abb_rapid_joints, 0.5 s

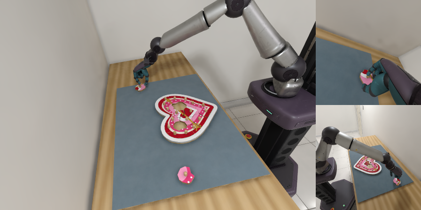R joints 30 44 6 72 -9 28 8, 666 -291 70, 0 1 -100, 88 -48 -1, 15, tips 15 26 125, 15 68 125, 6 43 74, -10 40 66, -21 39 60. Torso joints 565. Base. Camera 673 514 561, -7 -76 -64, -98 18 -11
MoveAbsJ [30.3,44.1,5.8,72.0,-9.2,27.6,8.1], vmax, fine, tool0;
g_MoveTo 14.7;
Set_thumb [14.8,26.0,124.9];
Set_index [15.4,68.0,125.3];
Set_middle [6.1,43.4,74.1];
Set_ring [-10.0,40.3,65.6];
Set_little [-21.5,39.1,59.8];
Set_torso [564.8];
Set_base [0.0,0.0,0.0];

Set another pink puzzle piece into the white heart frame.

MoveAbsJ [24.7,50.7,-4.0,63.5,-10.1,29.9,20.8], vmax, fine, tool0;
g_MoveTo 13.9;
Set_thumb [15.3,26.0,124.5];
Set_index [15.0,68.2,125.3];
Set_middle [6.0,43.6,74.3];
Set_ring [-10.0,40.3,65.7];
Set_little [-21.3,39.2,59.4];
Set_base [-0.1,-0.1,0.0];
